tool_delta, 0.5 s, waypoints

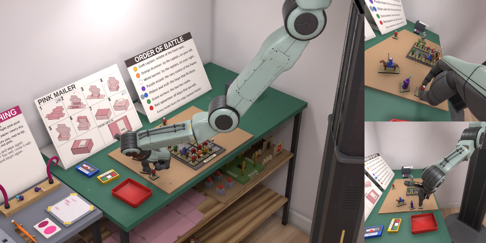R -122 1317 1664, -9 98 19, 80 -4 60, 6, tips 19 38 148, 21 74 150, 8 52 90, -13 49 80. Base. Camera 1370, -1 55 83, 100 1 0

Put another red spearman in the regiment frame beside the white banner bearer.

R500500500500500500495t500505500i500494499m500500499r500500500 B500500500
